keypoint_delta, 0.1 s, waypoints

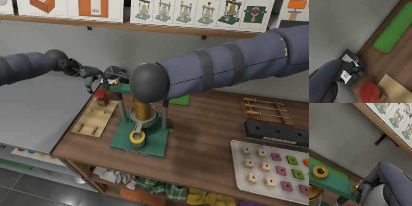R 38 323 355, 12 96 27, 37 -29 88, 0, tips 21 44 80, 18 44 123, 6 43 75, -10 40 66, -22 39 60. L -265 457 528, -1 100 1, -52 0 -85, 65, tips 15 -8 125, 23 -88 126, 6 -89 125, -10 -40 66, -21 -39 59. Base. Camera 573, 0 73 69, 100 1 0

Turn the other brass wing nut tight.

R486500502497500497500498505t501501501i501493497m500500500r500500502l500500500 L496502502498500495504500502t500502500i500501500m500501500r500501500l499500501 B500500500
